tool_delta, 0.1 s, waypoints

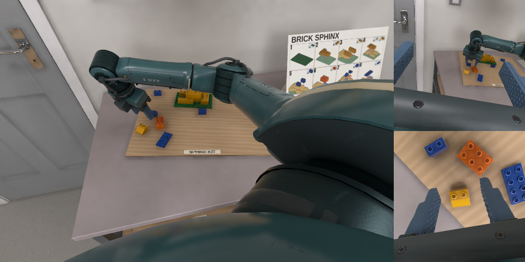R -182 407 469, 16 94 29, 88 0 -48, 51. L -369 58 -44, 10 7 99, 99 5 -10, 110. Base. Head -44 47. Camera 493, 0 73 69, 100 0 0

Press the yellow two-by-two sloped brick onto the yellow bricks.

R471493506499498504500 L500500500 B500500500 E504498
